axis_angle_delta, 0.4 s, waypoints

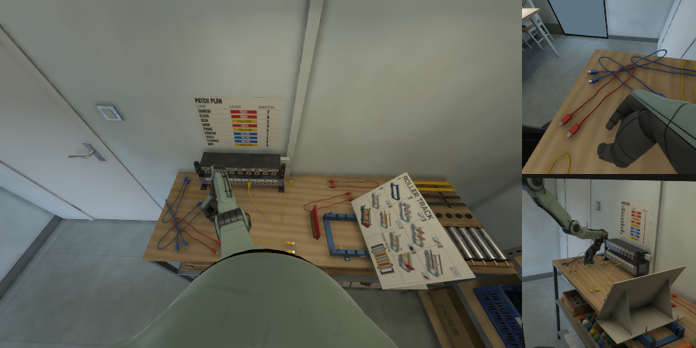R 507 241 66, -51 -42 -75, -2 88 -48, 17, tips 19 31 148, 20 82 150, 8 52 89, -13 49 80. Base. Head 2 51. Camera 106 3 948, 63 3 -78, 4 -100 0

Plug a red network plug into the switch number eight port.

position: -2.9 0.6 0.2; rotation: 0.44 0.17 0.88 26.0; gripper: 1.7; thumb: 0.0 0.0 0.0; index: 0.0 0.0 0.0; middle: 0.0 0.0 0.0; ring: 0.0 0.0 0.0
base: 0.0 0.0 0.0
